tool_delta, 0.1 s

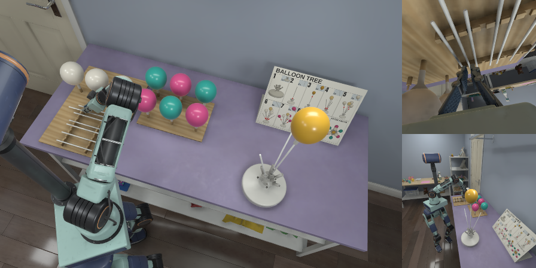R -496 1161 778, -64 74 20, -29 0 -96, 11. Base. Camera 1225, 4 87 49, 100 -5 0

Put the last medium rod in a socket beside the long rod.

R512500513500500500500
